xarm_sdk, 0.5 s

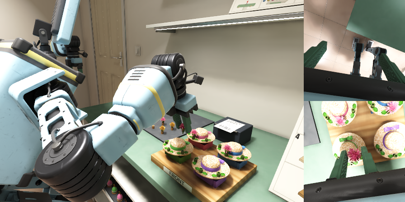R 346 -564 152, 35 -5 -93, -16 -99 0, 29. L 366 215 205, 0 0 -100, 0 -100 0, 110. Base. Camera -104 -849 407, 69 65 -31, 68 -73 0
right.set_servo_cartesian([346.0, -564.4, 151.6, -179.7, -20.8, -9.4])
right.set_gripper_position(223)
left.set_servo_cartesian([365.9, 214.8, 205.1, 179.9, 0.0, 0.0])
left.set_gripper_position(850)
base.move(0.0, 0.0, 0.0)

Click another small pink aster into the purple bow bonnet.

right.set_servo_cartesian([296.1, -658.4, 135.4, -180.2, -20.5, -9.7])
right.set_gripper_position(2)
base.move(-0.1, 0.0, 0.0)
